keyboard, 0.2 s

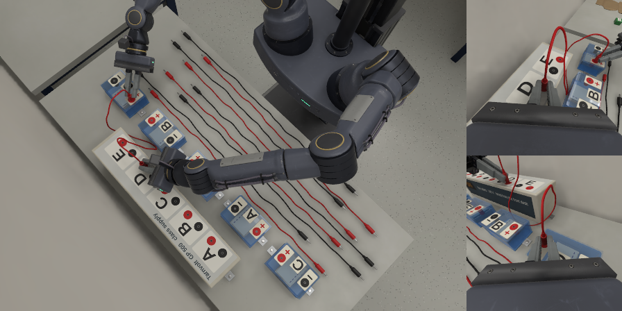R -320 1056 526, -18 48 -86, -98 -1 20, 11. L -245 1001 276, -76 59 29, 36 1 93, 12. Base. Camera 1131, 0 96 29, 100 0 0

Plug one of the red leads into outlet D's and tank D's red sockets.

R> f2 x11 L> f2 x12
